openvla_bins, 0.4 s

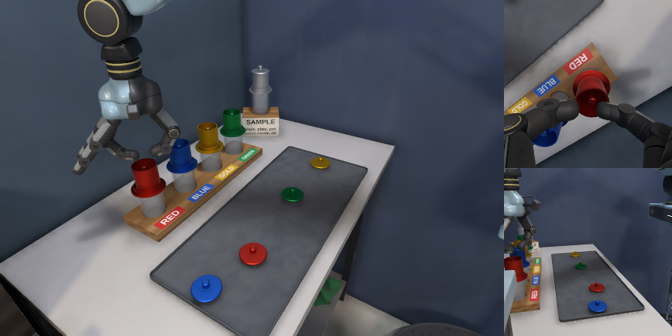R -231 -26 682, 1 84 55, -95 17 -24, 20, tips 0 -23 158, 30 124 157, 0 20 160, -30 124 158. Camera 530, -2 -83 -55

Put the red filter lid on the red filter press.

191 147 98 128 145 140 34 128 128 128 128 128 128 128 128 128 128 128 128
